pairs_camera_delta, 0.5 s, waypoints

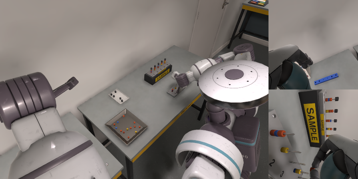R 407 -95 1587, 64 7 77, -63 -53 57, 0, tips 24 45 133, 27 71 136, 9 55 81. L -271 119 539, 2 71 70, 83 38 -41, 119, tips 21 14 152, 30 -130 154, 6 -130 154. Base. Camera 1130, -2 -72 -70

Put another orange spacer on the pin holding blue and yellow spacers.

R: position x=+17 y=-6 z=+16 rotation rx=+1.2 ry=+0.1 rz=-1.2 thumb thumb_x=+0 thumb_y=+2 thumb_z=-1 index index_x=+1 index_y=-3 index_z=-2 middle middle_x=+0 middle_y=+0 middle_z=+2 | L: position x=+0 y=+0 z=+0 rotation rx=-0.1 ry=+0.0 rz=+0.0 | base forward=+0 left=+0 turn_left=+0.0
